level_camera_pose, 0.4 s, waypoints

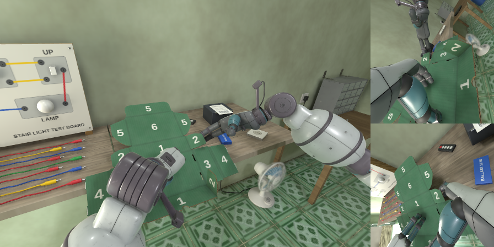R 88 321 514, -77 27 -58, -36 57 74, 119, tips 21 -45 130, 30 161 130, 6 160 132. L -62 402 426, -29 83 47, -53 27 -81, 78, tips 19 -9 153, 30 -108 154, 6 -108 154. Base. Camera 1250, 1 46 89, 100 -2 0
R522580379423527442464557574119t500500500i500500500m500500500 L485601356471583547447527419078t500500500i500500500m500500500 B500500500

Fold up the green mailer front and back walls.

R515573368434544440462549578119i500498501 L483604358471584547446526420075t503498500i499503500
